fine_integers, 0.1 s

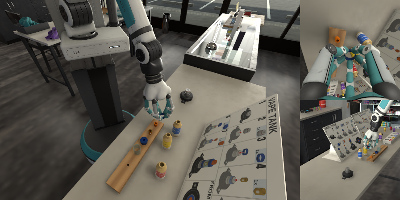R 567 218 992, 29 12 -95, 96 -5 29, 26, tips 0 -20 146, 19 -6 146, 12 17 146, -13 18 146, -20 -6 146. Camera 904 21 1434, -67 29 -69, 38 92 1
56743,21840,99203,21502,20753,4455,2600,0,-1998,14645,1911,-609,14616,1236,1711,14631,-1314,1755,14608,-2018,-644,14581

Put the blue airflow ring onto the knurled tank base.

54022,26350,99118,19103,23089,4315,1105,0,-1189,14246,908,-254,14107,486,747,14046,-546,818,14051,-1076,-344,14128
